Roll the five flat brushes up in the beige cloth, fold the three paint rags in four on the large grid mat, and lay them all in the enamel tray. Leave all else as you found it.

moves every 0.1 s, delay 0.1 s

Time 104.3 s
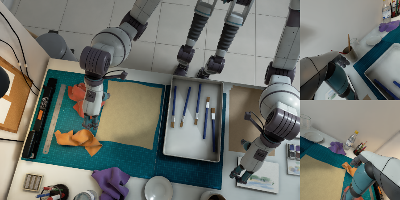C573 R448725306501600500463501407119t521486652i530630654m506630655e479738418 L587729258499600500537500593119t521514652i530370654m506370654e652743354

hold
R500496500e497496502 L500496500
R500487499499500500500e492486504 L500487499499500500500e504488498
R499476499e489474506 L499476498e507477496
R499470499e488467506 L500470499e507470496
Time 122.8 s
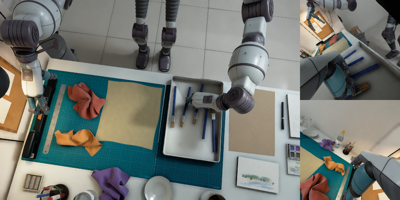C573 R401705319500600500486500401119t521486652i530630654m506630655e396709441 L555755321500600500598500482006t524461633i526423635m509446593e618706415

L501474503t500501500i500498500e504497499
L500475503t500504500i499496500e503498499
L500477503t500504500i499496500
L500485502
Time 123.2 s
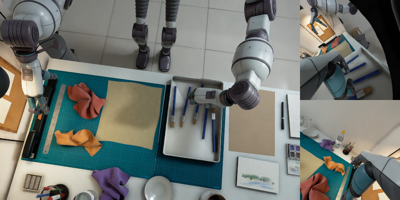C573 R401705319500600500486500401119t521486652i530630654m506630655e396709441 L555744322500600500598500482011t524464633i526419635m509446593e620705415

hold
hold
hold
hold
Lt500503505i499495507m500500505
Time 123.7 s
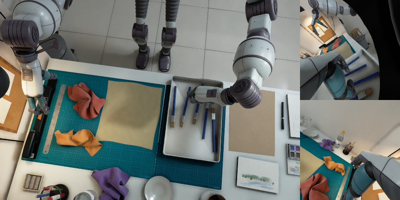C573 R401705319500600500486500401119t521486652i530630654m506630655e396709441 L555742322500600500598500482015t524467633i525416635m509446593e621704415

Lt500515516i499481517m499496525
Lt500529520i501465518m497471550
Lt500536514i503466510m497442552
Lt499529504i506475501m499431534
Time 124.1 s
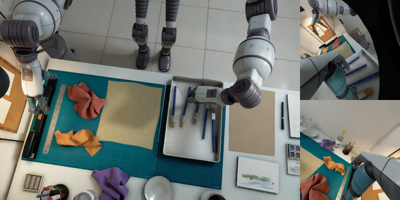C573 R401705319500600500486500401119t521486652i530630654m506630655e396709441 L555742322500600500598500482058t524488652i525387655m506432633e621704415

Lt497517498
Lt497509498m500477501
Lm500493499
hold
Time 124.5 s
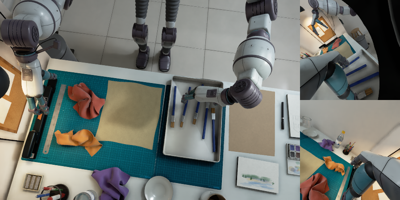C573 R401705319500600500486500401119t521486652i530630654m506630655e396709441 L555742322500600500598500482119t522511652i530370654m506372655e621704415

Lt500493502i500502501m500501500
L501504504t500490501i500505501m500506500
L501507507t500489501i500508501m500509500
L501506506t500490500i500509500m500510500
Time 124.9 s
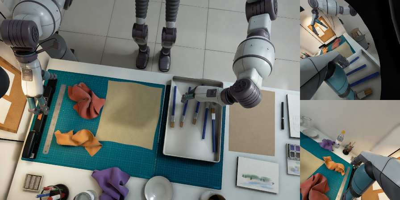C573 R401705319500600500486500401119t521486652i530630654m506630655e396709441 L555743323500600500598500482111t521506654i530375655m506374654e621704415

Lt500490500i500510500m500510500
Lt500489500i500510500m500511500
Lt500489500i500510500m500511500
Lt500489500i500510500m500511500
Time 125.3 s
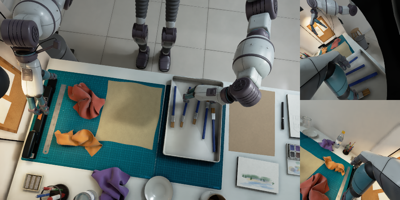C573 R401705319500600500486500401119t521486652i530630654m506630655e396709441 L555744324500600500598500482089t521495653i530386655m506385654e622705417

Lt500490500i500510500m500511500
Lt500491500i500511500m500511500
Lt500491500i500511500m500511500
Lt500492500i500511500m500511500
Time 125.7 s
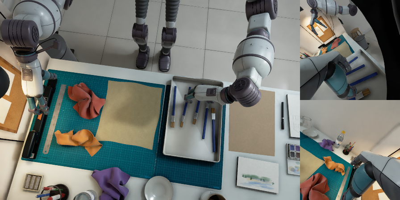C573 R401705319500600500486500401119t521486652i530630654m506630655e396709441 L555744324500600500598500482062t521482653i530399655m506400654e621705417

Lt500492500i500511500m500511500
Lt500491500i500511500m500511500
Lt500491500i500506500m500505500
Lt500497500i500506500m500505500
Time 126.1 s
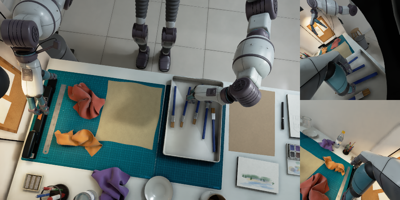C573 R401705319500600500486500401119t521486652i530630654m506630655e396709441 L555744324500600500598500482038t521472654i530413655m506413655e621705417

Lt500496500
Lt500498499i500503499
L501502500500501500500t500499500i500501500
L501508500500503500500i500501500
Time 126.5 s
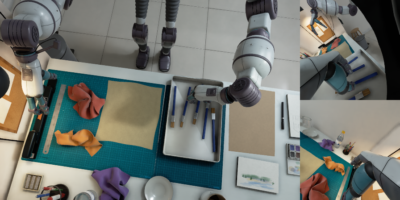C573 R401705319500600500486500401119t521486652i530630654m506630655e396709441 L555744324500600500598500482027t521466653i530419654m506418655e621705417

L502514499500505500500t500497500i500503500m500501500
L502516499500506500500t500498500i500501500
L502514499500505500500
L501512500
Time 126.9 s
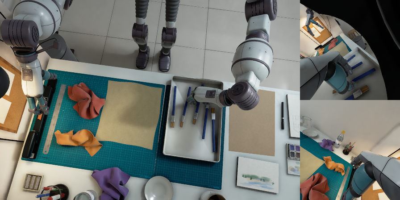C573 R401705319500600500486500401119t521486652i530630654m506630655e396709441 L556748324500600500597500476024t521465653i530421654m506419655e621705416

L500510501
L500508501
L500506500
hold
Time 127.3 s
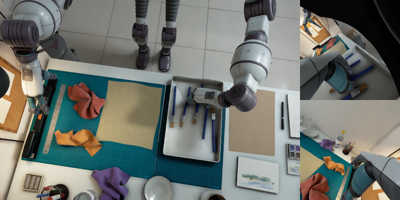C573 R401705319500600500486500401119t521486652i530630654m506630655e396709441 L556753324500600500597500474024t521465653i530420655m506419654e620705416

L500502500
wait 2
Lt500497500i500503500m500503500
Lt500495500i500505500m500505500
Li500505500m500505500
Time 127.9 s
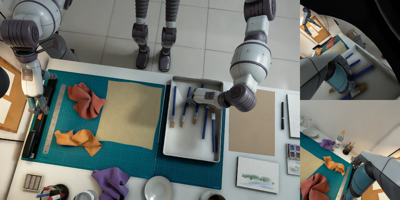C573 R401705319500600500486500401119t521486652i530630654m506630655e396709441 L556753324500600500597500474024t521464653i530421655m506420655e620705416

Lt500495500i500506500m500505500
Lt500495500i500505500m500505500
Lt500494500i500506500m500505500
Lt500494500i500506500m500505500
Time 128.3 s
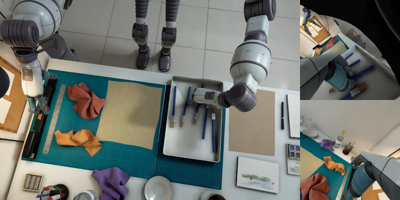C573 R401705319500600500486500401119t521486652i530630654m506630655e396709441 L557753324500600500597500474010t521459654i530428655m506427655e620705416

L499501500t500494500i500506500m500505500
Lt500496499i500502499m500501499
Lt501493497i500504498m500501498
Lt501489496i500505497m500502498
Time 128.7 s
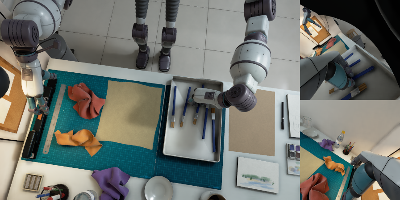C573 R401705319500600500486500401119t521486652i530630654m506630655e396709441 L556753324500600500597500474007t521458654i530431655m506430655e620705416

Lt501488496i500506497
Lt501491497i500505498
Lt500493498i500504499m500501500
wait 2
L500497500
L500494499
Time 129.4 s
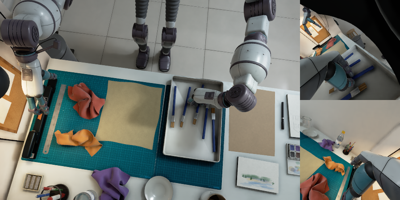C573 R401705319500600500486500401119t521486652i530630654m506630655e396709441 L556753324500600500597500474006t521456653i530431655m506429654e620705416

L500491499
L500491499m500501499
L500491499t501497499i500502499m500502499
L500489499t500504502i500499501m500501501
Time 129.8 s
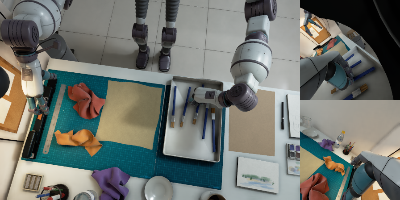C573 R401705319500600500486500401119t521486652i530630654m506630655e396709441 L556750324500600500597500474000t521450652i530434654m506431654e620705415

L498480498t500500502i500502501m500503501
L495472496m500504501
L496479497i500501500m500501500
Lt500495498i500504498m500502499
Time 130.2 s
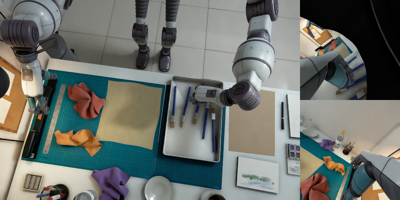C573 R401705319500600500486500401119t521486652i530630654m506630655e396709441 L555742323500600500597500474000t521452654i530435655m506434655e621703413

L500501501t501492498i499505498m500503499
L500500500t501491497i499506498m500504499
Lt501496499i500503499m500501500
Lt501498499i500503499
